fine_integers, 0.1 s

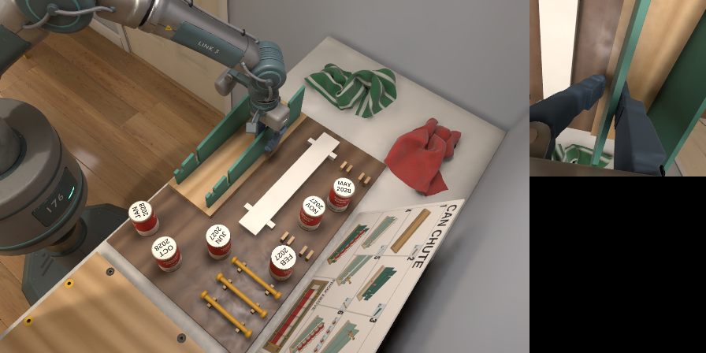R 623 285 79, 0 0 -100, -94 33 0, 20. Base. Camera 786 -282 885, -13 50 -86, 94 33 5
62260,28519,7865,-18147,25616,1,2033,0,0,0

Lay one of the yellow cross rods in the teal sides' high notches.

62116,28632,10244,-18144,25612,2,2033,7,-7,-1
